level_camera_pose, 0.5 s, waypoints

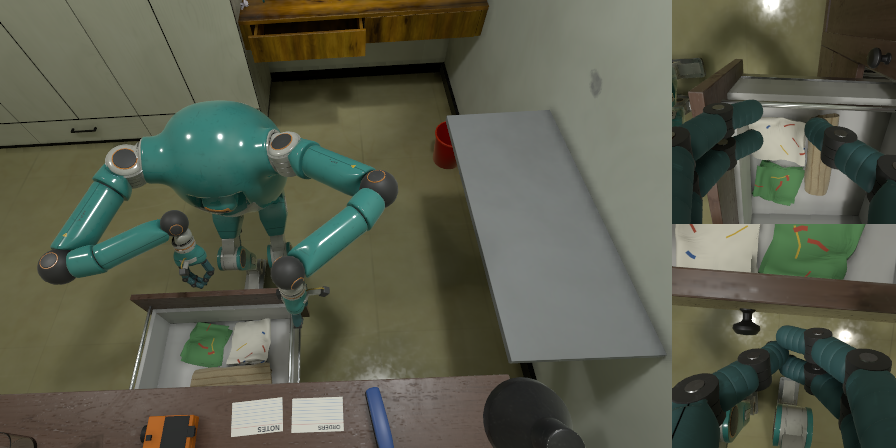R -465 1069 469, 5 95 -32, -99 0 -16, 0, tips 0 -6 145, 12 3 146, -12 3 146. L -140 965 335, -1 100 -1, 2 -1 -100, 28, tips 0 23 145, 12 -22 146, -12 -22 147. Base. Camera 1840, -4 85 53, 100 5 0
R384767367505595468401500484000t500500500i500500500m500500500 L465741334499600499502499400028t500500500i500500500m500500500 B500500500

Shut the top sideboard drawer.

R384777366505593464401500484000t500502499i500499500m500499500 Li500499500
